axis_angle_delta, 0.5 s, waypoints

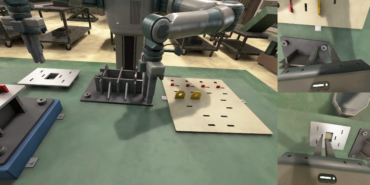R 509 -372 98, 0 0 -100, 1 100 0, 13. L 643 109 20, 0 0 -100, 98 22 0, 39. Camera 1072 51 358, -80 4 -60, 1 100 6

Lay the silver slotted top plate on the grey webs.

right position: 0.2 2.9 -4.9; rotation: -0.50 0.84 0.22 0.1
left position: -6.1 6.2 3.5; rotation: 0.04 0.02 -1.00 6.3; gripper: 2.8
